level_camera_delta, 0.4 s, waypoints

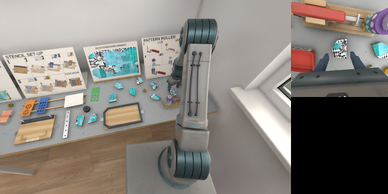R 201 718 588, -1 100 0, -90 0 -44, 63. Base. Camera 1564, 0 82 58, 100 0 0

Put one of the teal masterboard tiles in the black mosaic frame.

R500525498500499500482 B500500500
